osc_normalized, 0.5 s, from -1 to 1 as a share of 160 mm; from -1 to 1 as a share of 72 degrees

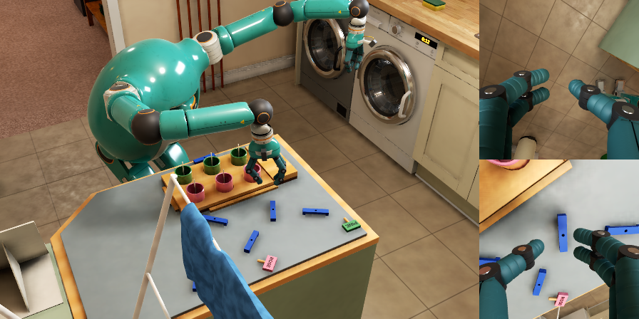R 606 -183 121, 11 3 -99, 85 51 11, 32, tips 0 -25 145, 12 24 146, -12 24 147. L 566 527 155, 1 -1 -100, -8 -100 0, 21, tips 0 19 145, 12 -19 147, -12 -18 146. Base. Camera 1183 -1200 1120, -43 65 -62, 84 54 -2

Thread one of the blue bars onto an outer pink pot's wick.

[0.145, -0.101, -0.310, 0.003, 0.043, 0.001, 0.49, 0.000, 0.000, 0.000, 0.000, 0.000, 0.000, 0.000, 0.000, 0.000, 0.000, 0.000, 0.000, 0.000, 0.000, 0.000, 0.67, 0.000, 0.000, 0.000, 0.000, 0.000, 0.000, 0.000, 0.000, 0.000, 0.000, 0.000, 0.000]
